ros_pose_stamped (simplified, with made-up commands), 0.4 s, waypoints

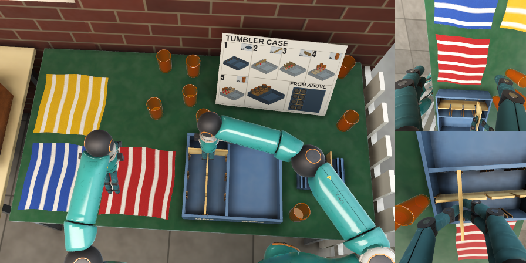R 547 100 120, -2 0 -100, -96 29 2, 0, tips 0 -7 145, 12 10 146, -12 10 146. L 527 402 228, 0 1 -100, 96 -28 0, 126, tips 0 75 145, 12 -74 147, -12 -74 147. Base. Camera 151 222 1461, 33 -7 -94, -23 -97 -1
right_pose: {position: {x: 0.5474, y: 0.1004, z: 0.1196}, orientation: {x: 0.596, y: -0.803, z: -0.006, w: 0.005}}
right_gripper: {position: 0.0000}
right_thumb: {thumb_x: 0.0000, thumb_y: -0.0074, thumb_z: 0.1451}
right_index: {index_x: 0.0115, index_y: 0.0097, index_z: 0.1464}
right_middle: {middle_x: -0.0115, middle_y: 0.0097, middle_z: 0.1460}
left_pose: {position: {x: 0.5273, y: 0.4023, z: 0.2278}, orientation: {x: -0.801, y: -0.599, z: -0.001, w: 0.003}}
left_gripper: {position: 0.1261}
left_thumb: {thumb_x: 0.0000, thumb_y: 0.0751, thumb_z: 0.1455}
left_index: {index_x: 0.0115, index_y: -0.0741, index_z: 0.1465}
left_middle: {middle_x: -0.0115, middle_y: -0.0741, middle_z: 0.1465}
base: {forward: 0.0000, left: 0.0000, turn_left: 0.000}

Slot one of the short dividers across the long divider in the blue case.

right_pose: {position: {x: 0.5477, y: 0.1002, z: 0.1123}, orientation: {x: 0.596, y: -0.803, z: -0.006, w: 0.005}}
right_thumb: {thumb_x: 0.0000, thumb_y: 0.0131, thumb_z: 0.1336}
right_index: {index_x: 0.0115, index_y: -0.0077, index_z: 0.1377}
right_middle: {middle_x: -0.0115, middle_y: -0.0072, middle_z: 0.1380}
left_pose: {position: {x: 0.5272, y: 0.4024, z: 0.2279}, orientation: {x: -0.801, y: -0.599, z: -0.001, w: 0.003}}
base: {forward: 0.0000, left: 0.0002, turn_left: 0.000}
